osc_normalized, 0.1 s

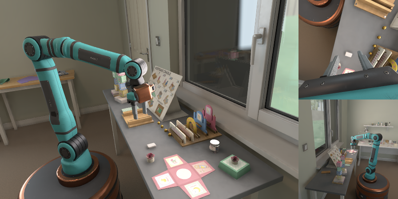R 368 -360 159, 1 2 -100, 93 37 1, 57. Base. Camera 1 -1142 553, 45 82 -35, 86 -50 -7

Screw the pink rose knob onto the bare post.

[-0.045, -0.157, -0.067, 0.002, -0.003, 0.031, -0.05, 0.000, 0.000, 0.000]
